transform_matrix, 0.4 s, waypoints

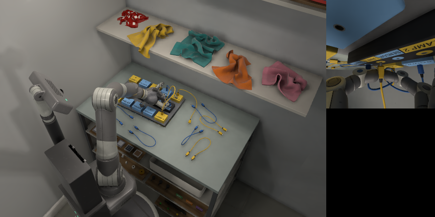R 653 204 61, 74 -33 -58, 46 89 7, 7, tips 0 -15 157, 30 117 164, 0 15 159, -30 126 156. Base. Camera -233 -691 1381, 46 48 -74, 73 -69 0
matrix: -0.495 0.456 0.740 0.653 0.320 0.887 -0.333 0.204 -0.808 0.072 -0.585 0.061; gripper: 0.007; thumb: 0.000 -0.015 0.157; index: 0.030 0.117 0.164; middle: 0.000 0.015 0.159; ring: -0.030 0.126 0.156
base: 0.000 0.000 0.000

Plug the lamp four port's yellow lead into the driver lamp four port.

matrix: -0.511 0.456 0.728 0.649 0.321 0.888 -0.330 0.207 -0.797 0.065 -0.601 0.059; gripper: 0.000; thumb: 0.000 -0.008 0.152; index: 0.030 0.125 0.156; middle: 0.000 0.002 0.154
base: 0.000 0.000 -0.001
